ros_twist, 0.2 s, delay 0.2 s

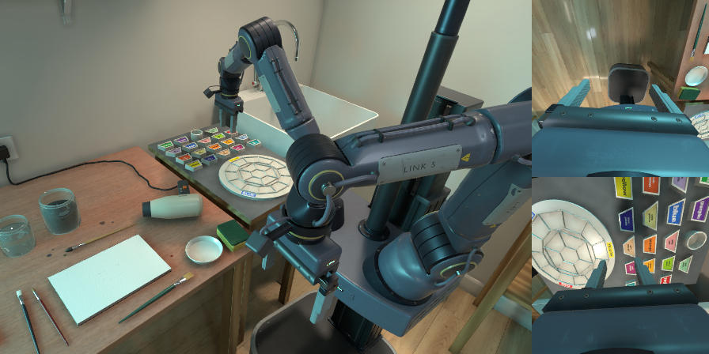R 66 -639 146, 0 0 -100, 11 -99 0, 50. L 428 126 278, 0 0 -100, 0 -100 0, 110. Base. Camera 715 363 720, -55 -63 -55, -79 60 10

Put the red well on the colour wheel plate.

right_twist: {linear: {x: -0.174, y: -0.221, z: -0.111}, angular: {x: 0.03, y: 0.00, z: 0.07}}
right_gripper: {position: 0.050}
left_twist: {linear: {x: 0.000, y: 0.000, z: 0.000}, angular: {x: 0.00, y: 0.00, z: 0.00}}
left_gripper: {position: 0.110}
cmd_vel: {linear: {x: 0.000, y: 0.000}, angular: {z: 0.00}}
